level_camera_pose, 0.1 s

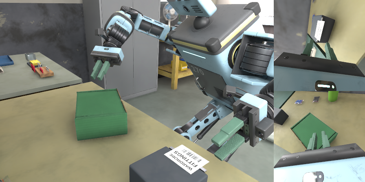R -142 226 715, -31 60 -74, -93 -2 37, 17. L 175 274 366, -79 41 -45, 33 91 25, 40. Base. Camera 1143, 0 37 93, 100 0 0
R465556429469560426407498537017 L544568342421541455533591525040 B500500500

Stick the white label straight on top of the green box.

R464557429 L540570339
